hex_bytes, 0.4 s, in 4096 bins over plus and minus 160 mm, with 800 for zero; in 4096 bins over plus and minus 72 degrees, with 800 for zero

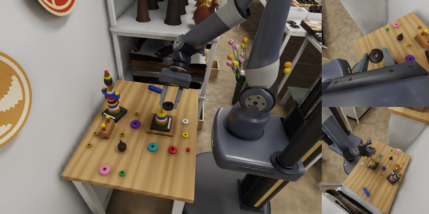R 40 470 521, -25 71 -66, -93 0 36, 42. Base. Camera 677, 2 68 73, 100 -2 0

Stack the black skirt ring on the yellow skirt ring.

659A0158E800800800B78800800800
